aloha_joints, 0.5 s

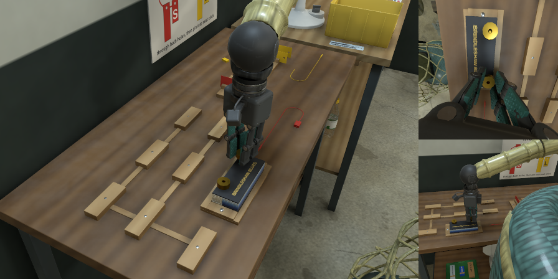R joints 106 13 74 113 -80 -73 -159, 554 153 68, 0 0 -100, 97 -25 0, 21. Torso joints 556. Camera 340 752 580, 35 -71 -61, -89 -46 3
[1.845, 0.234, 1.293, 1.976, -1.403, -1.280, -2.778, 0.19, 0.556]

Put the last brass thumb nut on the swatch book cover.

[1.829, 0.235, 1.295, 1.975, -1.418, -1.285, -2.774, 0.08, 0.557]
